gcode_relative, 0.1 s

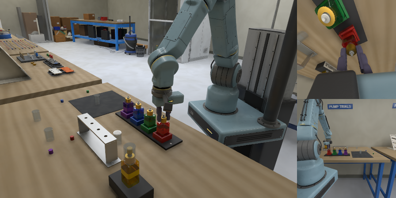R 431 196 95, 0 0 -100, -99 -13 0, 22. Base. Camera 637 818 448, -23 -89 -40, -97 24 2

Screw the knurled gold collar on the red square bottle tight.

G91 G1 X-0.4 Y-2.1 Z-0.1 A0.1 B-0.1 C-10.7 S12.3
